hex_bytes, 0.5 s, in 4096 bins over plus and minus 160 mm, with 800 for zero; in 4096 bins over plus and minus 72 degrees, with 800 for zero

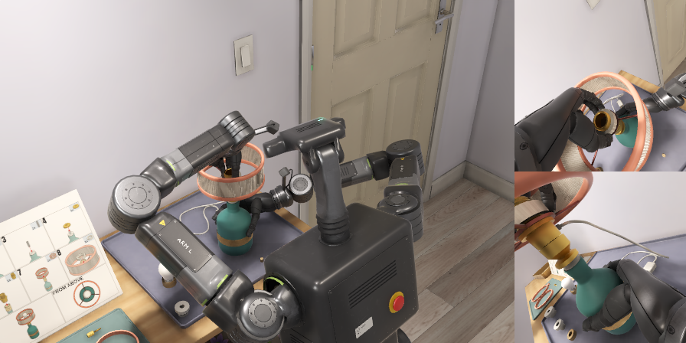R -105 1076 1250, -54 34 -77, -82 -1 57, 96, tips 15 -10 123, 21 105 124, 5 98 126, -12 100 122, -28 105 102. L -102 905 1254, -1 100 -1, 38 0 -92, 45, tips 15 -14 124, 24 -75 125, 6 -73 125, -10 -40 63, -21 -39 57. Base. Camera 1910, -2 58 81, 100 3 0

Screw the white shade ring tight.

8007FC7FC80080080027A800800800800800800800800800800800800800800800806807803802803E3BAEB8008008008008008008008008008027F67CC7F47F27DC800800800
